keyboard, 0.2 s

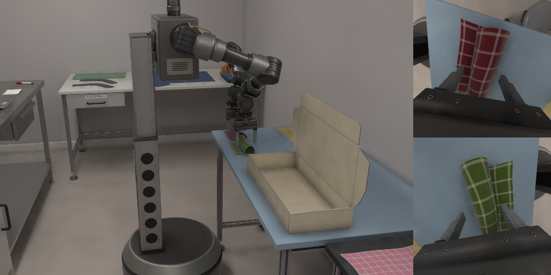R 199 739 1988, 5 100 1, -98 5 -17, 80. L 165 738 2188, 6 100 1, 98 -6 18, 80. Base. Camera 776, 0 34 94, 100 1 0

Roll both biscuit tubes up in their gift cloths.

R> d2 k1 j8 L> d3 f1 k1 j8
